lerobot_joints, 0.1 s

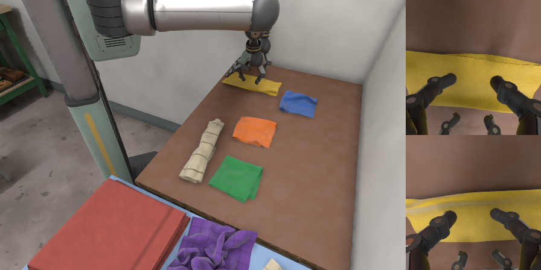R joints 89 20 -104 87 -69 -4 22, 570 -56 851, 9 9 -99, -71 70 0, 43, tips 0 -31 145, 23 103 129, 0 30 147, -23 102 129. L joints 96 -4 -131 52 -56 36 -72, 636 18 852, -9 -10 -99, 71 -70 0, 44, tips 0 32 145, 23 -103 129, 0 -30 146, -23 -100 131. Torso joints 731. Base. Camera 87 -892 1429, 21 68 -70, 95 -31 -2
{"right_j1.pos": 88.7, "right_j2.pos": 19.5, "right_j3.pos": -103.7, "right_j4.pos": 86.7, "right_j5.pos": -69.0, "right_j6.pos": -3.7, "right_j7.pos": 21.5, "right_grip.pos": 34, "right_thumb_x.pos": 0.0, "right_thumb_y.pos": -31.3, "right_thumb_z.pos": 144.8, "right_index_x.pos": 23.0, "right_index_y.pos": 102.7, "right_index_z.pos": 128.8, "right_middle_x.pos": 0.0, "right_middle_y.pos": 29.9, "right_middle_z.pos": 146.5, "right_ring_x.pos": -23.0, "right_ring_y.pos": 102.2, "right_ring_z.pos": 129.1, "left_j1.pos": 96.3, "left_j2.pos": -3.5, "left_j3.pos": -130.7, "left_j4.pos": 51.9, "left_j5.pos": -56.0, "left_j6.pos": 36.3, "left_j7.pos": -71.8, "left_grip.pos": 35, "left_thumb_x.pos": 0.0, "left_thumb_y.pos": 31.6, "left_thumb_z.pos": 144.9, "left_index_x.pos": 23.0, "left_index_y.pos": -102.6, "left_index_z.pos": 129.1, "left_middle_x.pos": 0.0, "left_middle_y.pos": -29.9, "left_middle_z.pos": 146.4, "left_ring_x.pos": -23.0, "left_ring_y.pos": -100.2, "left_ring_z.pos": 131.4, "t1.pos": 731.4, "forward.pos": 0.0, "left.pos": 0.0, "turn_left.pos": 0.0}

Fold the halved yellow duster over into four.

{"right_j1.pos": 88.1, "right_j2.pos": 19.5, "right_j3.pos": -103.7, "right_j4.pos": 86.5, "right_j5.pos": -67.8, "right_j6.pos": -4.5, "right_j7.pos": 21.3, "right_grip.pos": 34, "right_thumb_x.pos": 0.0, "right_thumb_y.pos": -31.2, "right_thumb_z.pos": 144.7, "right_index_x.pos": 23.0, "right_index_y.pos": 102.5, "right_index_z.pos": 129.2, "right_middle_x.pos": 0.0, "right_middle_y.pos": 29.7, "right_middle_z.pos": 146.4, "right_ring_x.pos": -23.0, "right_ring_y.pos": 102.3, "right_ring_z.pos": 129.0, "left_j1.pos": 95.8, "left_j2.pos": -3.6, "left_j3.pos": -131.1, "left_j4.pos": 51.3, "left_j5.pos": -55.7, "left_j6.pos": 36.4, "left_j7.pos": -72.0, "left_grip.pos": 35, "left_thumb_x.pos": 0.0, "left_thumb_y.pos": 31.1, "left_thumb_z.pos": 144.8, "left_index_x.pos": 23.0, "left_index_y.pos": -102.9, "left_index_z.pos": 128.8, "left_middle_x.pos": 0.0, "left_middle_y.pos": -29.8, "left_middle_z.pos": 146.4, "left_ring_x.pos": -23.0, "left_ring_y.pos": -103.0, "left_ring_z.pos": 129.1, "t1.pos": 731.4, "forward.pos": 0.1, "left.pos": 0.0, "turn_left.pos": 0.0}
